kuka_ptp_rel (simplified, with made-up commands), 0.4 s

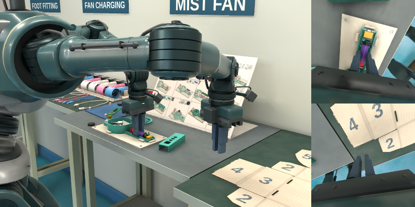R joints 106 64 -118 104 -86 76 -144, 439 -339 98, 0 0 -100, 3 -100 0, 10. L joints 93 19 -114 104 -93 67 10, 393 42 29, 0 1 -100, -97 -26 0, 16. Torso joints 371. Base. Camera -109 -980 452, 47 84 -27, 87 -49 0

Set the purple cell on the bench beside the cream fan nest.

R: PTP_REL {A1 0.03, A2 0.04, A3 0.00, A4 0.07, A5 -0.02, A6 0.02, A7 0.04}
L: PTP_REL {A1 1.52, A2 0.61, A3 1.23, A4 0.53, A5 1.71, A6 1.38, A7 -0.69}
L: GRIP(10.9)
